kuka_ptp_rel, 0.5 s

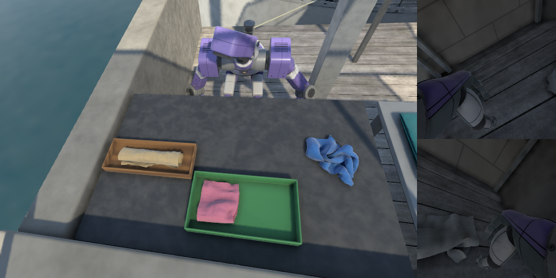R joints 37 28 -42 80 -34 -47 97, 406 -231 148, 3 -2 -100, 90 -43 4, 38, tips 15 20 124, 21 73 126, 4 73 126, -13 74 122. L joints 40 42 -36 96 11 -37 49, 452 223 232, -9 -14 -99, -100 0 9, 39, tips 15 -20 124, 21 -74 125, 4 -74 125, -13 -74 122. Torso joints 61. Base. Camera 1181 40 1647, -51 -16 -85, -14 98 -11

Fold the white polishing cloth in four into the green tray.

R: PTP_REL {A1 0.06, A2 -0.06, A3 -0.14, A4 -0.08, A5 -0.48, A6 0.01, A7 0.49}
R: GRIP(38.4)
L: PTP_REL {A1 -1.00, A2 -0.82, A3 1.65, A4 0.20, A5 0.09, A6 -0.05, A7 -1.53}
L: GRIP(39.3)
SET_torso({t1 -11.8})
